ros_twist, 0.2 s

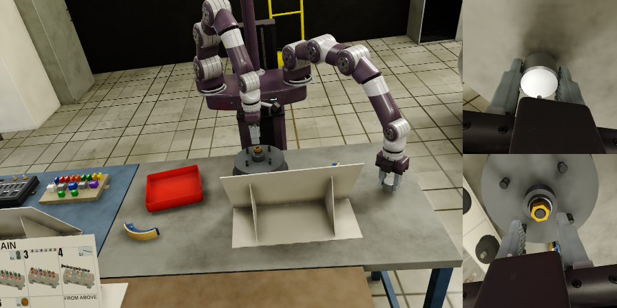R 369 1 1061, 0 0 -100, -100 5 0, 40. L 491 464 894, 0 0 -100, -70 -72 1, 42. Base. Camera 1538 94 1773, -82 -14 -55, -7 99 -15

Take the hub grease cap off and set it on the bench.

right_twist: {linear: {x: 0.000, y: 0.005, z: -0.028}, angular: {x: 0.00, y: 0.01, z: -0.62}}
right_gripper: {position: 0.040}
left_twist: {linear: {x: 0.003, y: 0.000, z: -0.054}, angular: {x: 0.00, y: 0.00, z: 0.00}}
left_gripper: {position: 0.032}
cmd_vel: {linear: {x: 0.000, y: 0.000}, angular: {z: 0.00}}
